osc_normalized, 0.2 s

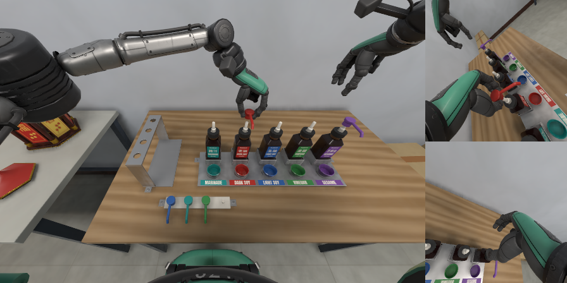R 521 -371 332, 0 0 -100, 96 -29 0, 52, tips 15 13 124, 23 80 126, 6 80 125, -10 40 66, -21 39 60. L 493 -115 252, 0 0 -100, 0 100 0, 16, tips 15 -31 124, 24 -61 125, 6 -62 125, -10 -43 56, -22 -42 51. Base. Head 0 41. Camera 128 -1 519, 68 0 -73, 0 -100 0

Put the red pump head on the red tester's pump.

[0.000, 0.000, 0.000, 0.000, 0.000, 0.000, -0.09, 0.000, 0.000, 0.000, 0.000, 0.000, 0.000, 0.000, 0.000, 0.000, 0.000, 0.000, 0.000, 0.000, 0.000, 0.000, 0.002, -0.001, -0.059, 0.000, 0.000, 0.000, 0.98, 0.000, -0.001, 0.000, 0.000, 0.008, 0.000, 0.000, 0.006, -0.006, 0.000, 0.000, 0.000, 0.000, 0.000, 0.000, 0.000, 0.000, 0.000, 0.000, 0.000]
